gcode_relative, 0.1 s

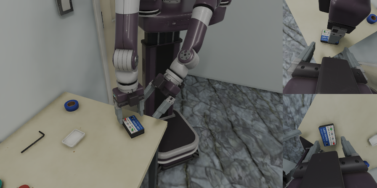R 408 -397 67, 3 0 -100, 12 -99 0, 72. L 402 -320 80, 10 -70 -71, -99 -13 0, 94. Camera 902 -538 559, -74 28 -61, 36 93 -1

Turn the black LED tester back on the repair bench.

T1 G91 G1 X4.2 Y2.1 Z-1.4 A0.3 B-2.9 C-0.1 S72.2
T2 G91 G1 X-0.8 Y8.7 Z13.8
